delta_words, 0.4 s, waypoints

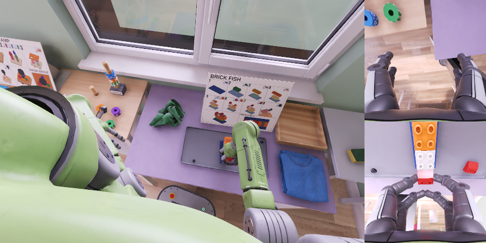R 229 800 207, -1 99 -16, 99 -1 -11, 25, tips 18 -20 146, 18 22 146, -18 5 141, -18 -6 141. L -344 698 283, 0 100 0, 94 0 -35, 126, tips 18 74 147, 18 -74 147, -18 -74 147, -18 74 147. Base. Camera 894, 0 89 46, 100 0 0

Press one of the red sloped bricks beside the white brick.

R down 4 close 15t500520491i500469487m500488494r500512494 L right 0 B500500500
